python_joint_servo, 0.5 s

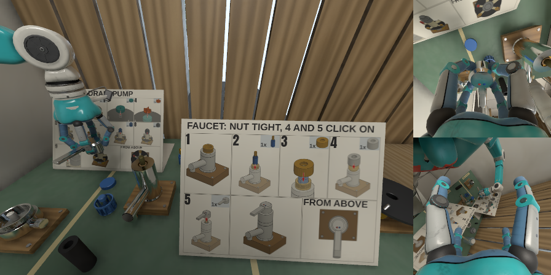R joints 57 45 -9 117 123 -82 58, 322 -105 560, -23 87 -43, 93 33 18, 126, tips 0 -73 123, 72 0 123, 0 72 123, -72 0 123. L joints 28 78 -41 115 -104 82 -4, 363 412 180, -1 0 -100, 72 -70 0, 33, tips 0 23 122, 24 0 122, 0 -24 122, -23 0 122. Torso joints 579. Base. Camera 161 30 396, 81 28 -52, 33 -94 0
right.servo_j([0.998, 0.786, -0.161, 2.045, 2.150, -1.426, 1.017])
right.gripper.move(0.126)
right.move_thumb(0.000, -0.073, 0.123)
right.move_index(0.072, 0.000, 0.123)
right.move_middle(0.000, 0.072, 0.123)
right.move_ring(-0.072, 0.000, 0.123)
left.servo_j([0.491, 1.357, -0.713, 2.000, -1.812, 1.426, -0.067])
left.gripper.move(0.033)
left.move_thumb(0.000, 0.023, 0.122)
left.move_index(0.024, 0.000, 0.122)
left.move_middle(0.000, -0.024, 0.122)
left.move_ring(-0.023, 0.000, 0.122)
torso.move(0.579)
base.move(0.000, 0.000, 0.000)

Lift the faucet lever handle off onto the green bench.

left.servo_j([0.275, 1.463, -0.730, 1.719, -1.735, 1.128, -0.804])
left.gripper.move(0.019)
left.move_thumb(0.000, -0.009, 0.100)
left.move_index(-0.020, 0.000, 0.087)
left.move_middle(0.000, 0.020, 0.087)
left.move_ring(0.019, 0.000, 0.087)
